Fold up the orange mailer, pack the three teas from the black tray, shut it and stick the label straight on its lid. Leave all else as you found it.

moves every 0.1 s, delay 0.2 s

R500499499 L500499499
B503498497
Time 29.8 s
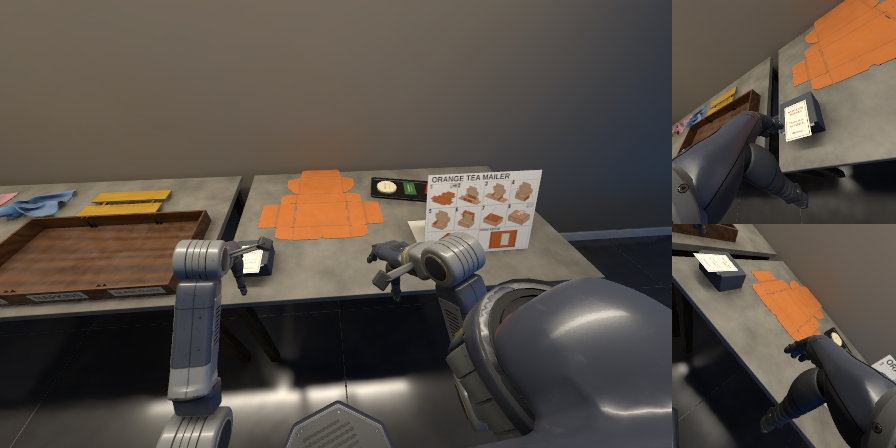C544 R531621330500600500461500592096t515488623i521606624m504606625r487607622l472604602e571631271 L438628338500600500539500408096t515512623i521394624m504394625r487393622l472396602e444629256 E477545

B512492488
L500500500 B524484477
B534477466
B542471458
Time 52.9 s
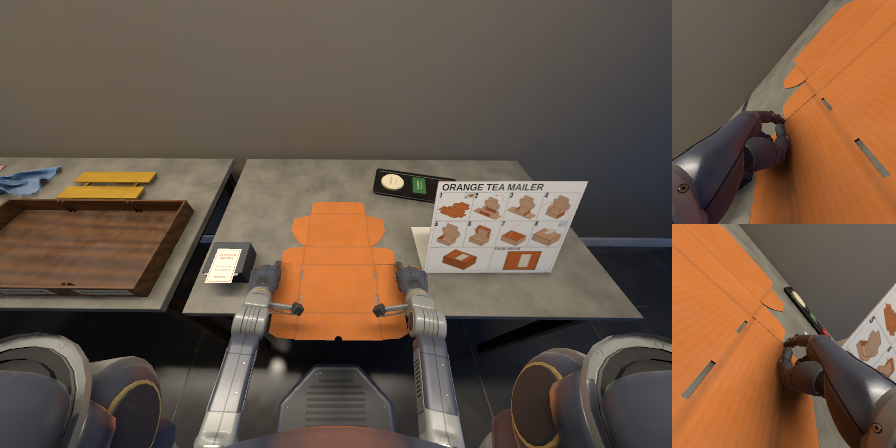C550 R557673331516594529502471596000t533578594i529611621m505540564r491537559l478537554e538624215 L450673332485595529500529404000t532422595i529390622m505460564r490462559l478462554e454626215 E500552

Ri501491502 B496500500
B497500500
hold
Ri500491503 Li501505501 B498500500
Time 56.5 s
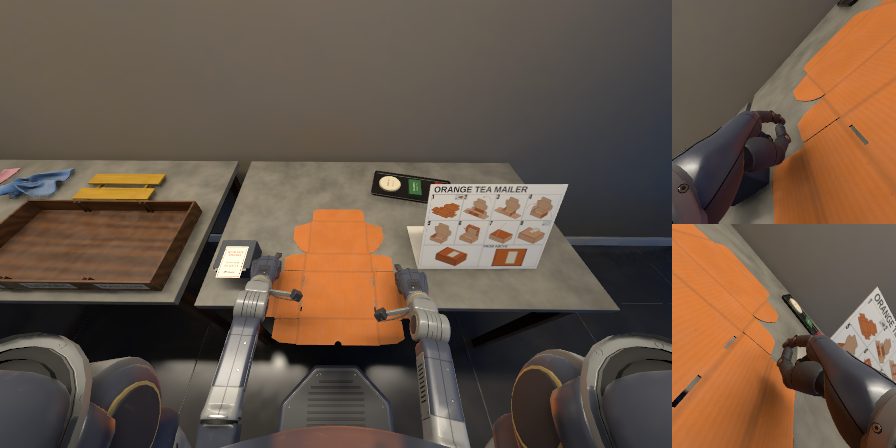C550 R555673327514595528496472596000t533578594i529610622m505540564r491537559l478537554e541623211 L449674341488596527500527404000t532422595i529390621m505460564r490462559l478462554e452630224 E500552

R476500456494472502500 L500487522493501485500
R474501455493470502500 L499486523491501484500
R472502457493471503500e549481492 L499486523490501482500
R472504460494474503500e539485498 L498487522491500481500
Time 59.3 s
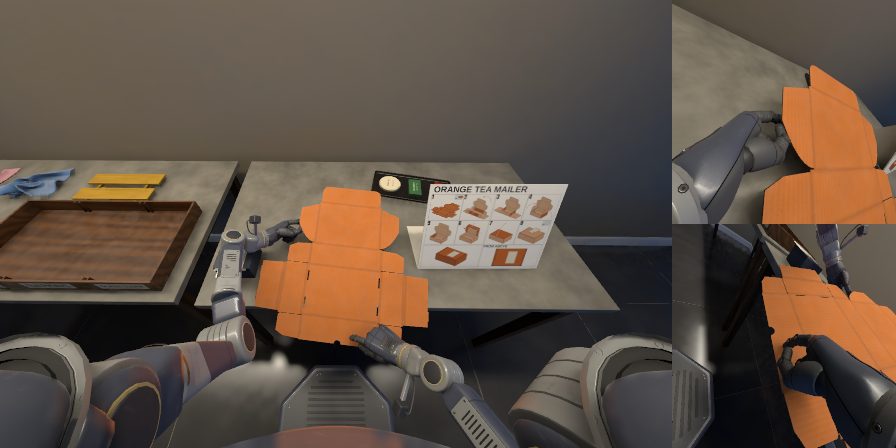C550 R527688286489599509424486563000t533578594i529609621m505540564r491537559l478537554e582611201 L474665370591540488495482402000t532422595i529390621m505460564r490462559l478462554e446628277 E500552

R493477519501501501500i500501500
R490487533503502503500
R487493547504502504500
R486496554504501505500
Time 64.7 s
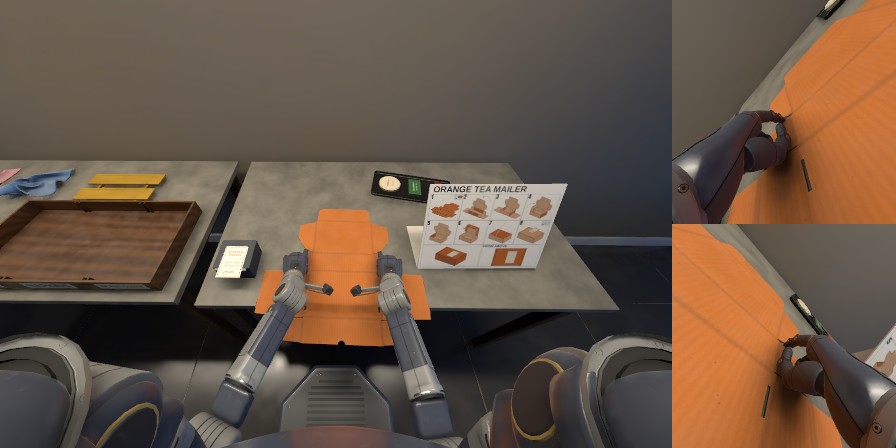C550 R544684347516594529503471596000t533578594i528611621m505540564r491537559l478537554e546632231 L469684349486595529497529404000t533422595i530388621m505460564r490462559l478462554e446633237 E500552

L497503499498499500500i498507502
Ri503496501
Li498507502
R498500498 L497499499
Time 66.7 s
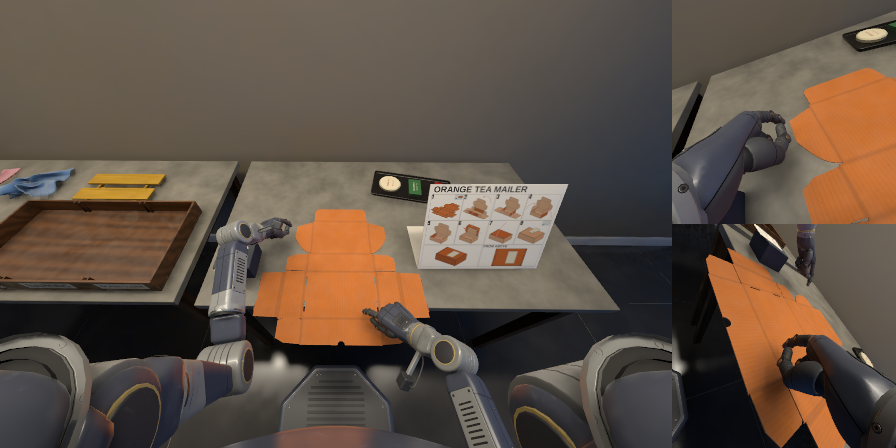C550 R535676296492599514433485572000t533578594i529609621m505540564r491537559l478537554e562615198 L456667371541591499505497400000t533422595i529390621m505460564r490462559l478462554e447632267 E500552

R492509482 L497500518490497478500
R493516488 L498503516489496479500
R495522492 L500506513490495480500
R497526496 L502507510491495483500
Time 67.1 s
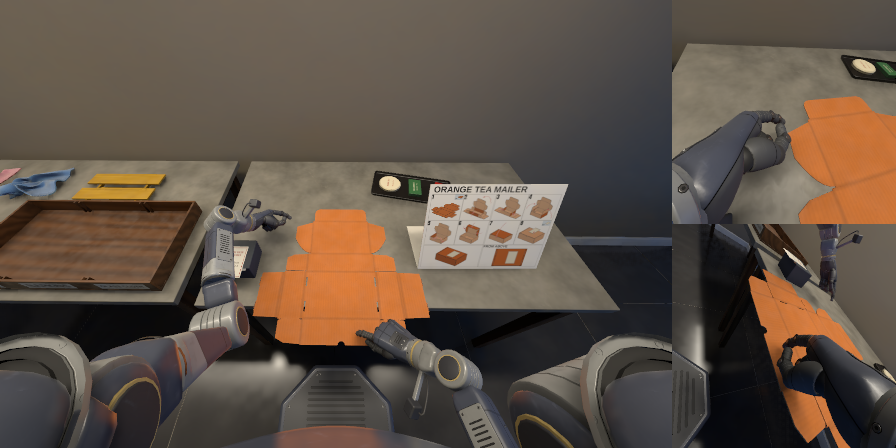C550 R531679285490599509425486564000t533578594i529609621m505540564r491537559l478537554e567609193 L455666379569571488504479402000t533422595i529390621m505460564r490462559l478462554e442624284 E500552

R498527501 L506506506493496487500
R500523504 L512504503496496490500
R501512503 L523504500497495489500
L532505499499495489500
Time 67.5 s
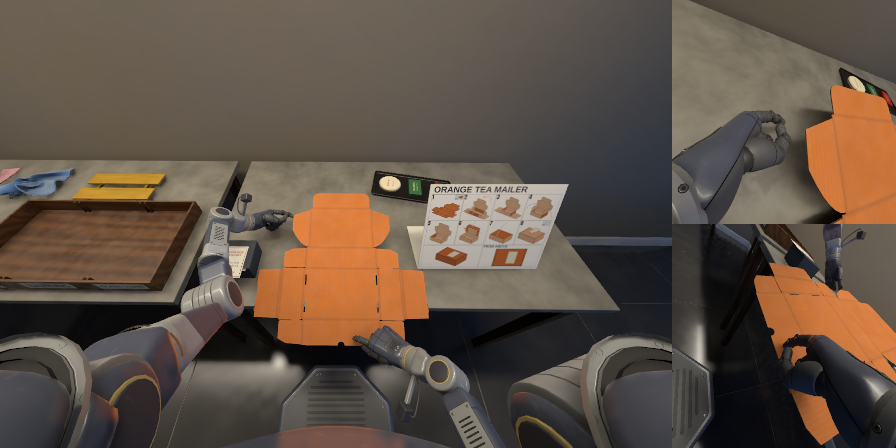C550 R530690285489599509425486564000t533578594i529610621m505540564r491537559l478537554e568611195 L457667383585551485503467406000t533422595i529390621m505460564r490462559l478462554e439617294 E500552

L537505498501497491500
L534503498502498494500
L527503498502498497500
R500500500 L520502499503499498500
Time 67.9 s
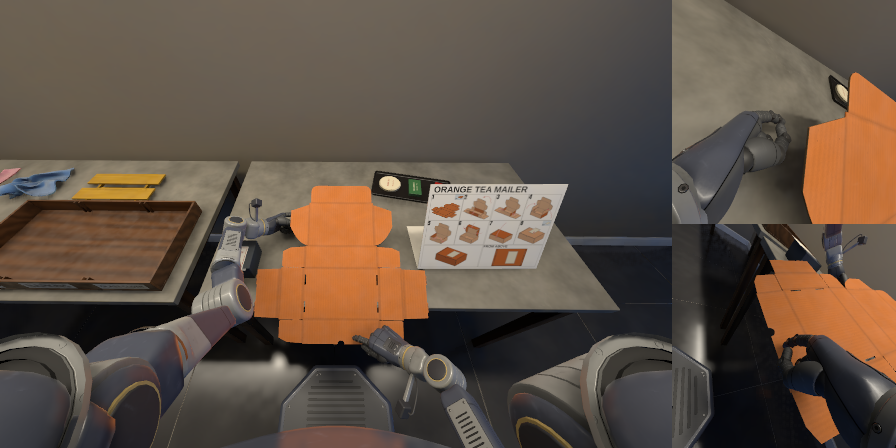C550 R530692285489599509425486564000t533578594i529610621m505540564r491537559l478537554e568613197 L471669384592538489503465406000t533422595i529390621m505460564r490462559l478462554e443618293 E500552

L515502499
Ri499499501 L510501499502500499500
Ri499499501 L505500499
hold
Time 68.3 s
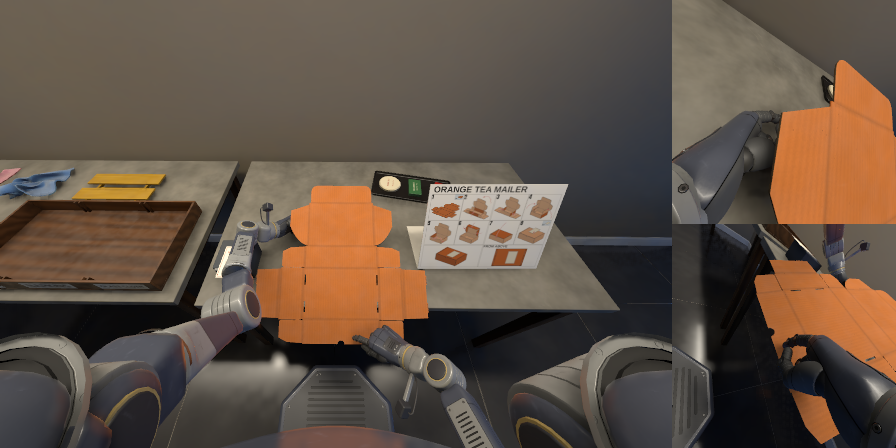C550 R530692285489599509425486564000t533578594i529610621m505540564r491537559l478537554e568613197 L479670383593536492504468405000t533422595i529390621m505460564r490462559l478462554e448620291 E500552

L500499499
Ri499500500
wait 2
R500501499 L500499499
hold
R500501500i499500499
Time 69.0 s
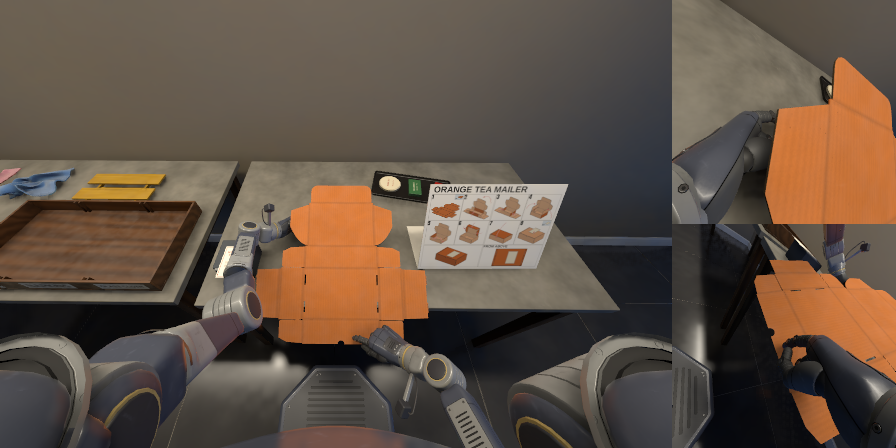C550 R530692285489599509425486564000t533578594i529610622m505540564r491537559l478537554e568613197 L480670383593535492504469405000t533422595i529390621m505460564r490462559l478462554e448621290 E500552

hold
hold
R501497499 L505499499
R500493501i499498501 L509500498500499499500
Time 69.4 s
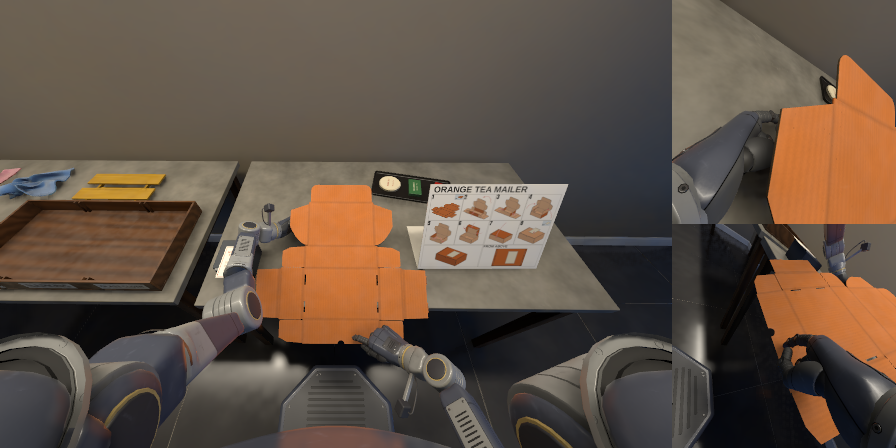C550 R530692286489599509425486564000t533578594i529610621m505540564r491537559l478537554e568613197 L480670383593535492504469405000t533422595i529390621m505460564r490462559l478462554e448621290 E500552

R499485507 L507500498
R496477516i499498501
R491472532502501502500i499500500 Lt499500500
R485471547504502505500i501501500
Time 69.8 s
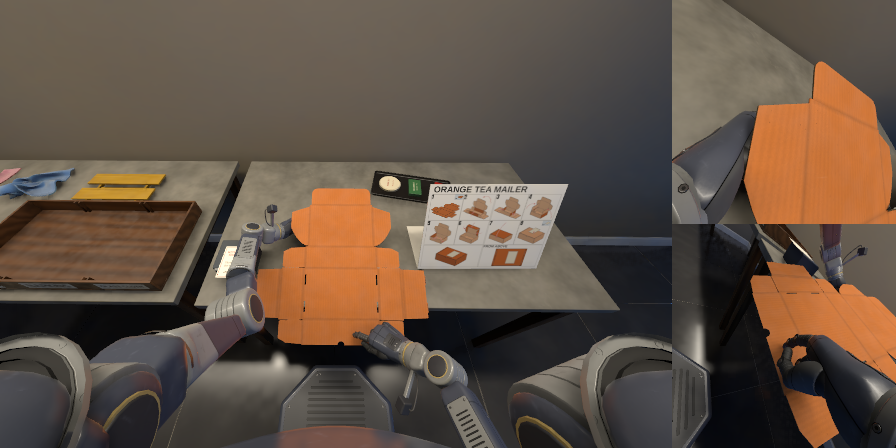C550 R530687288490599509425486564000t533578594i528609621m505540564r491537559l478537554e567613197 L483670383593535493504469405000t533422595i529390621m505460564r490462559l478462554e450621289 E500552

R482476558505502506500
R483485559505502506500i501501500
R488501540504502504500
R493516518
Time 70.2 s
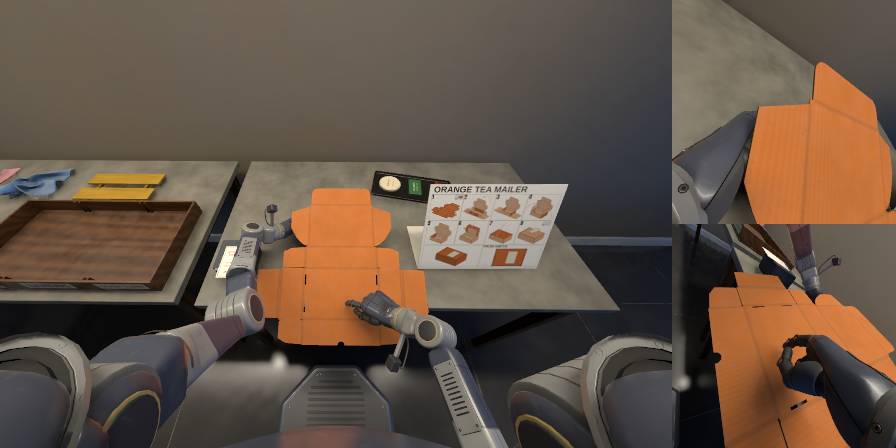C550 R523676310483597515428477565000t533578594i529610621m505540564r491537559l478537554e564623209 L483670383594535493504469405000t532422595i529390621m505460564r490462559l478462554e450621289 E500552

R497525506
R498528503 Lt500500499
R499522500
L500499501500500500500
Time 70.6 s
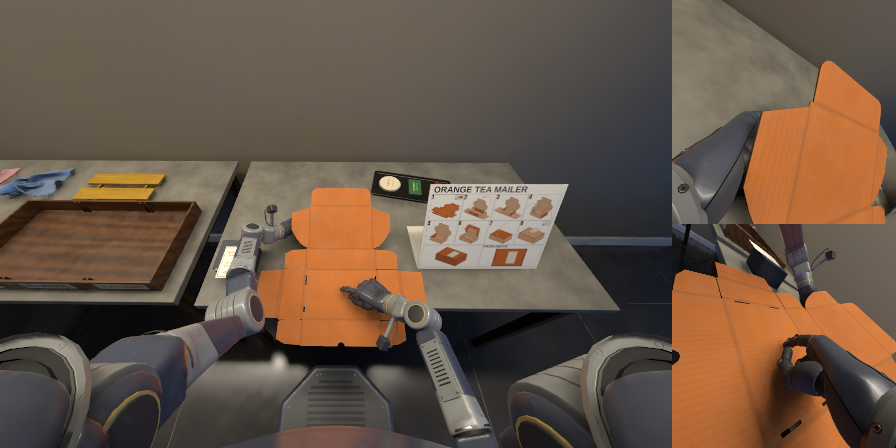C550 R520682319480596519429473565000t533578594i529612621m505540564r491537559l478537554e561628219 L483670383594534493504469405000t532422595i529390621m505460564r490462559l478462554e450622289 E500552

R500509498 Lt501500500
hold
Ri499494503
Ri499493503 L498496494504502501500t500500501
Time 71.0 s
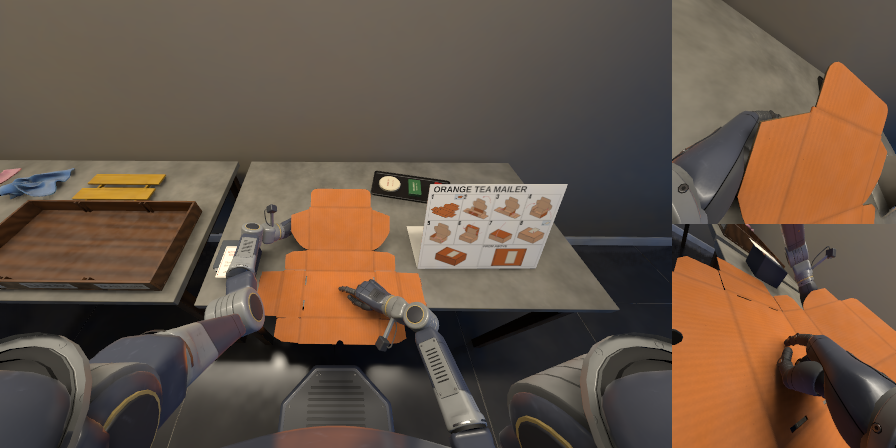C550 R520685320478596520430471565000t533578594i530615619m505540564r491537559l478537554e561629220 L483670383594534493504469405000t532422594i529390621m505460564r490462559l478462554e449621290 E500552

Ri498492503 L494489484510505502500t500500501
Ri498491504 L492484472517507504500
Ri498490504 L492482462524507505500
L493482458526508507500
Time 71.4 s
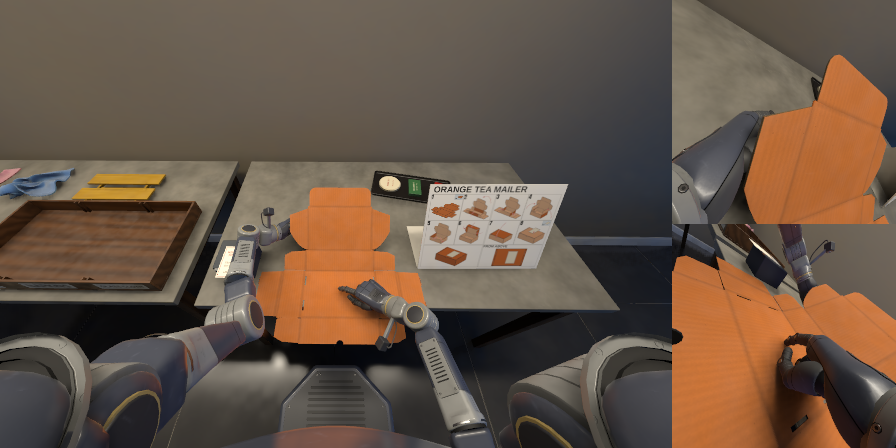C550 R520685320478595520430470565000t533578594i530616619m505540564r491537559l478537554e561629220 L481667379593537491499479402000t533422594i529390621m505460564r490462559l478462554e450623286 E500552

Ri498488504 L493482458523509510500
L491482464520513512500
Ri498485505 L490482473517517513500
Ri498485506 L488482481514521513500
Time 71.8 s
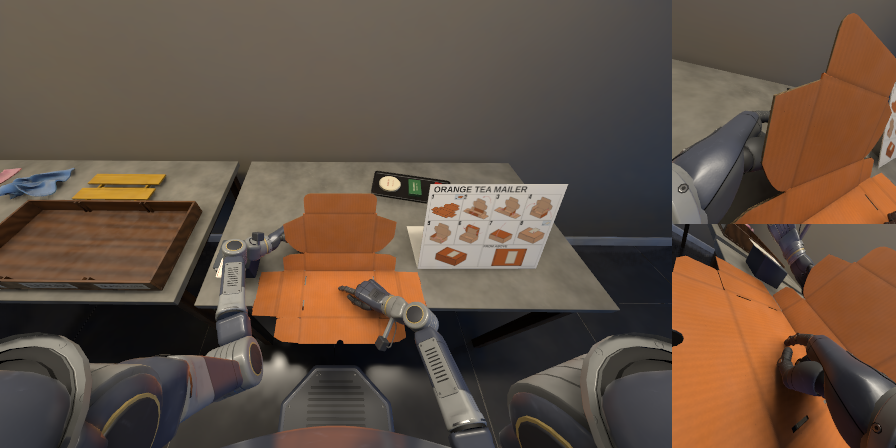C550 R519685320478595520430470565000t533578594i529615619m505540564r491537559l478537554e561629221 L477660362586551495486513402000t533422595i529390621m505460564r490462559l478462554e451631268 E500552

Ri498484506 L489484485512524515500t500501500
L490486484512525516500
L491489480514524516500
Ri497484505 L492491476515522516500
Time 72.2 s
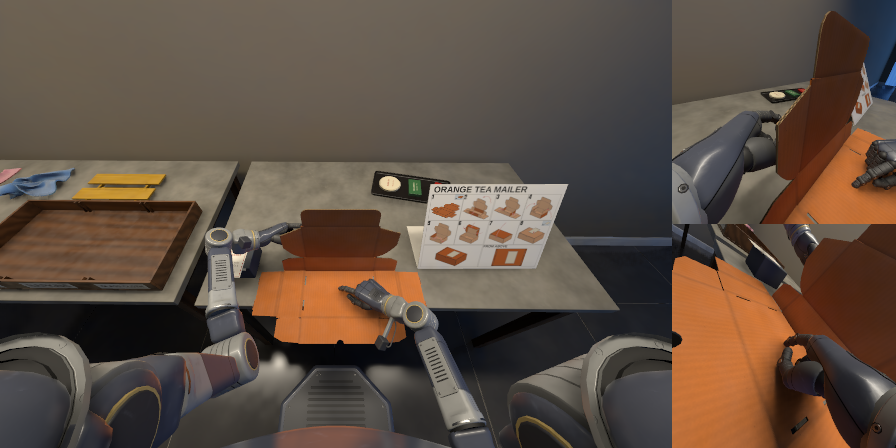C550 R519684320478595520430470565000t533578594i529614620m505540564r491537559l478537554e561629221 L472654353569570482452526416000t533422594i529390621m505460564r490462559l478462554e449631269 E500552

Ri497484506 L495492473515520516500
Ri497483506 L498495470515517516500
Ri497482506 L499499468516513517500
L500505467515509516500
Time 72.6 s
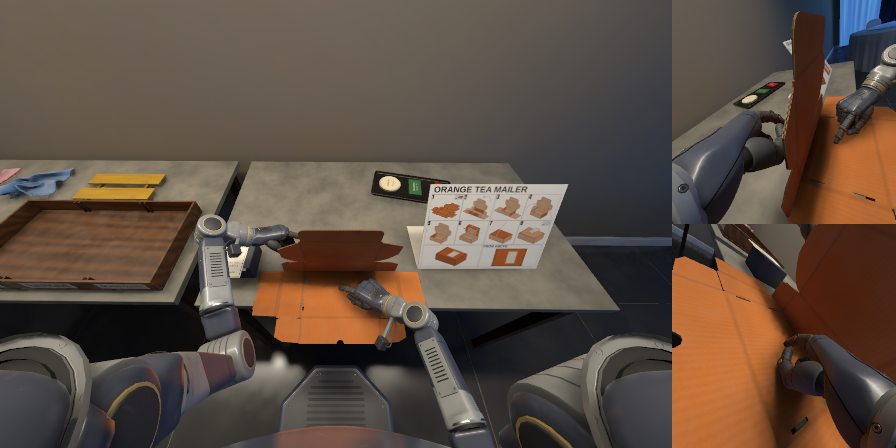C550 R519684320478595520430470565000t533578594i529613620m505540564r491537559l478537554e561629221 L468651342543589482422526443000t533422594i529390621m505460564r490462559l478462554e447631270 E500552

L502510469513506513500
L502513472508504508500t500500501
Ri498482505 L501515475503502503500
L500514480
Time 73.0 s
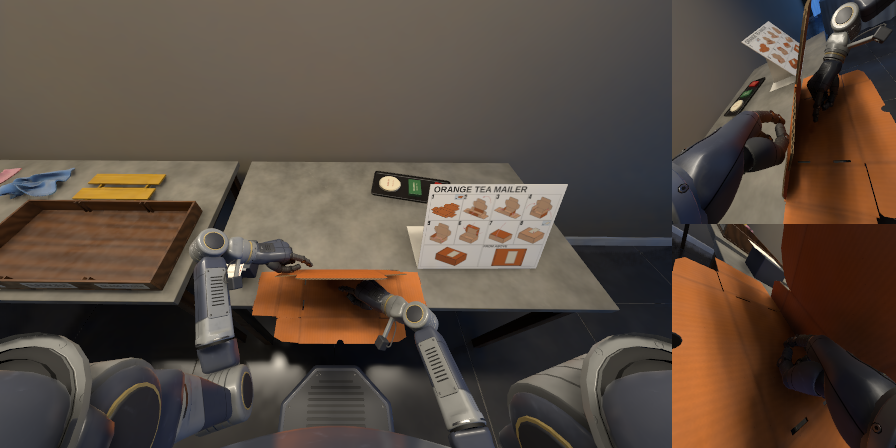C550 R519684321478595520430470565000t533578594i529613620m505540564r491537559l478537554e561629221 L467654330521598498411518458000t533422594i529390621m505460564r490462559l478462554e449634256 E500552

Ri498481505 L500511486500500500500
Ri497480505 L500505494499500500500
L499498504497500498500
Ri498479506 L499492515496499496500t501502501
